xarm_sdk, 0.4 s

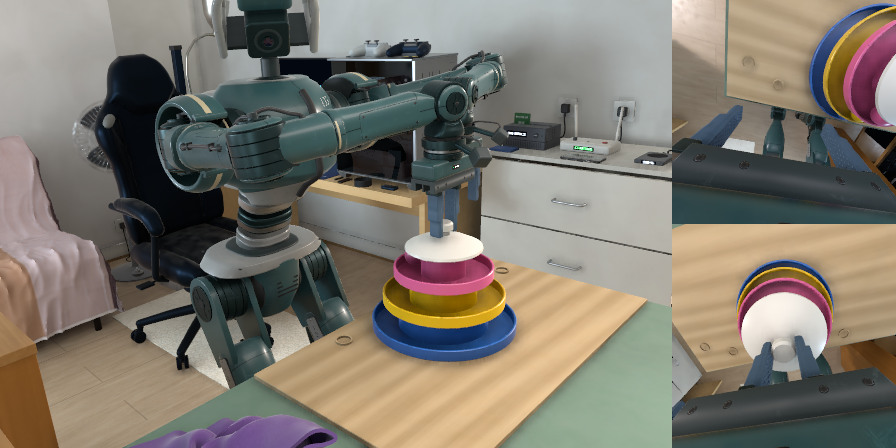R 471 -13 193, 0 1 -100, -1 -100 -1, 30. L 380 157 181, 0 0 -100, 0 -100 0, 110. Base. Camera 1022 -796 526, -68 66 -32, 71 71 -5
right.set_servo_cartesian([470.5, -13.2, 193.1, -179.4, -0.2, -0.7])
right.set_gripper_position(235)
left.set_servo_cartesian([380.0, 157.3, 180.6, 180.0, -0.2, 0.2])
left.set_gripper_position(850)
base.move(0.0, 0.0, 0.0)

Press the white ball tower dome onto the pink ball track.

right.set_servo_cartesian([471.4, -12.9, 175.3, -179.3, 0.1, -0.7])
right.set_gripper_position(0)
left.set_servo_cartesian([380.7, 157.3, 179.2, 180.0, -0.1, 0.2])
base.move(0.1, 0.1, 0.0)
